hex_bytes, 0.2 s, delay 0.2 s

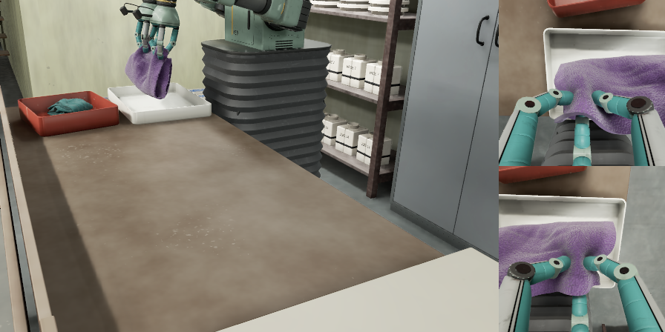R -344 250 1695, -12 99 -7, 1 7 100, 14, tips 0 -25 145, 14 2 145, -5 -2 147. L -271 250 1563, -12 99 -7, -85 -7 52, 16, tips 0 23 145, 18 -10 144, 4 3 144. Base. Camera 440, 1 37 93, 100 -2 0

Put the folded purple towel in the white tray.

7EB83A9C87FB7FF81AE698008008008008008008008008007D48099C0800800800FD7800800800800800800800800800800800800
